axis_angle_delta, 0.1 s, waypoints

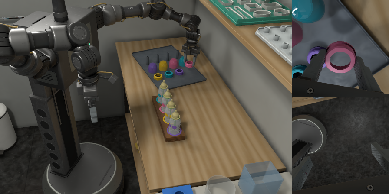R 393 -361 1180, 0 0 -100, 53 -85 0, 110. L 556 596 881, 0 0 -100, 97 -25 0, 52. Base. Camera 854 -1061 1855, -27 75 -61, 94 35 1

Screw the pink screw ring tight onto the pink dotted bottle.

right position: 0.0 0.0 0.0; rotation: -0.36 0.11 -0.93 0.7
left position: -0.3 -9.3 4.3; rotation: 0.01 0.01 1.00 16.5; gripper: 4.4
base: 0.0 0.0 0.0
